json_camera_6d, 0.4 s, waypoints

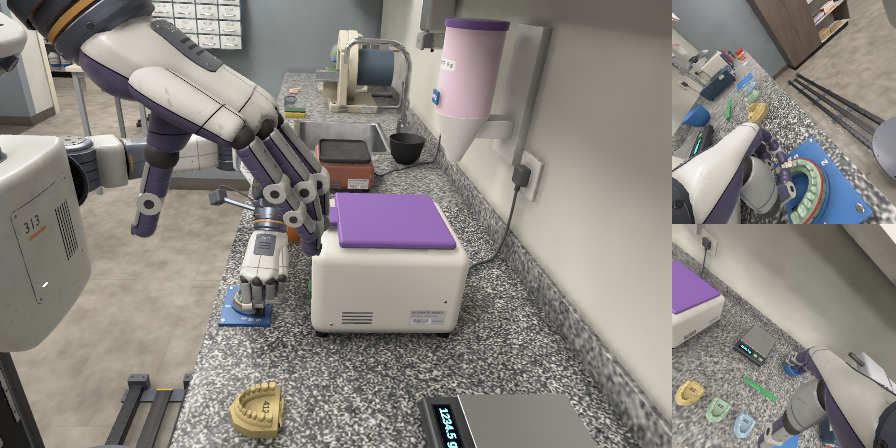R -78 -1 329, -5 89 46, 100 1 7, 96, tips 15 -12 123, 21 106 124, 4 106 125, -13 107 122, -28 104 102. L -142 148 803, -8 91 42, 5 -41 91, 1, tips 18 -34 106, 19 -54 108, 6 -45 63, -10 -43 56, -22 -42 51. Camera 529, 5 -89 -46
{"right": {"position": [-0.078, -0.001, 0.329], "rotation": [-0.060, -0.462, 0.885, 0.997, 0.014, 0.075], "gripper": 0.096, "thumb": [0.015, -0.012, 0.123], "index": [0.021, 0.106, 0.124], "middle": [0.004, 0.106, 0.125], "ring": [-0.013, 0.107, 0.122], "little": [-0.028, 0.104, 0.102]}, "left": {"position": [-0.142, 0.148, 0.803], "rotation": [-0.996, -0.089, 0.009, 0.045, -0.413, 0.909], "gripper": 0.001, "thumb": [0.018, -0.034, 0.106], "index": [0.019, -0.054, 0.108], "middle": [0.006, -0.045, 0.063], "ring": [-0.010, -0.043, 0.056], "little": [-0.022, -0.042, 0.051]}}

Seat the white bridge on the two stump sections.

{"right": {"position": [-0.078, -0.001, 0.329], "rotation": [-0.060, -0.462, 0.885, 0.997, 0.014, 0.075], "gripper": 0.096, "thumb": [0.015, -0.012, 0.123], "index": [0.021, 0.106, 0.124], "middle": [0.004, 0.106, 0.125], "ring": [-0.013, 0.107, 0.122], "little": [-0.028, 0.104, 0.102]}, "left": {"position": [-0.142, 0.148, 0.803], "rotation": [-0.997, -0.081, 0.012, 0.045, -0.416, 0.908], "gripper": 0.007, "thumb": [0.018, -0.029, 0.107], "index": [0.018, -0.060, 0.108], "middle": [0.006, -0.045, 0.063], "ring": [-0.011, -0.042, 0.056], "little": [-0.021, -0.041, 0.051]}}
